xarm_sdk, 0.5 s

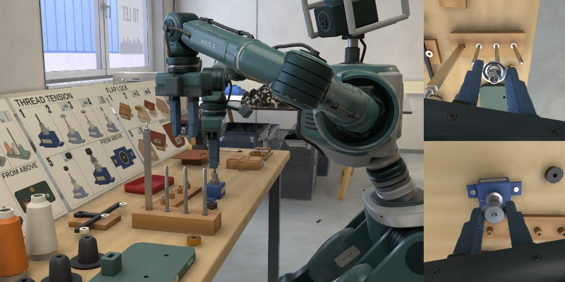R 377 106 91, 0 0 -100, 0 100 0, 29. L 412 324 205, -1 0 -100, -92 38 1, 29. Base. Camera 233 1295 358, 12 -98 -17, -99 -12 -1
right.set_servo_cartesian([376.9, 106.1, 91.5, 179.9, -0.2, 179.9])
right.set_gripper_position(221)
left.set_servo_cartesian([411.9, 323.7, 205.5, 179.5, -0.3, -112.6])
left.set_gripper_position(221)
base.move(0.0, 0.0, 0.0)

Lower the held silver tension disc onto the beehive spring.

right.set_servo_cartesian([376.9, 106.1, 69.9, 180.0, -0.1, 179.9])
right.set_gripper_position(3)
left.set_gripper_position(0)
base.move(-0.1, 0.0, 0.0)
